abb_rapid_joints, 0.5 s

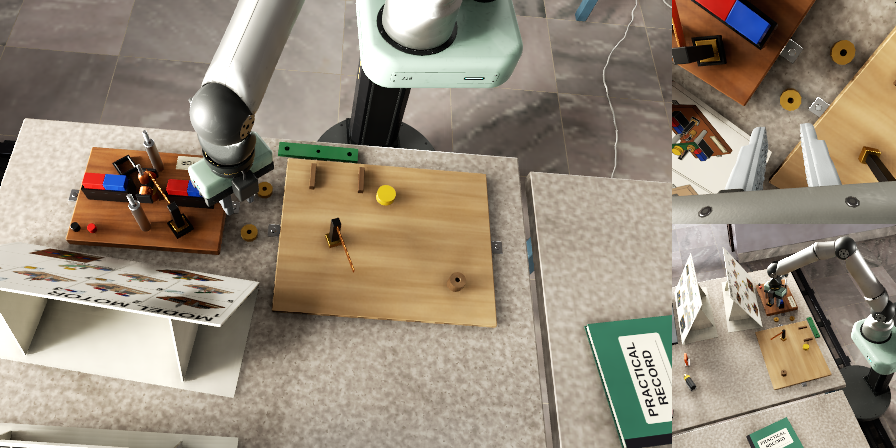R joints 47 33 12 93 -8 55 -66, 471 -344 125, 0 -1 -100, -56 83 0, 27. Torso joints 486. Base. Camera 900 -262 923, -43 8 -90, 5 100 6
MoveAbsJ [47.1,33.1,12.1,93.0,-8.5,54.6,-66.3], vmax, fine, tool0;
g_MoveTo 27.2;
Set_torso [486.4];
Set_base [0.0,0.0,0.0];

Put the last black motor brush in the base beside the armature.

MoveAbsJ [47.3,33.2,12.1,92.9,-8.4,54.6,-66.5], vmax, fine, tool0;
Set_base [6.8,73.8,0.0];
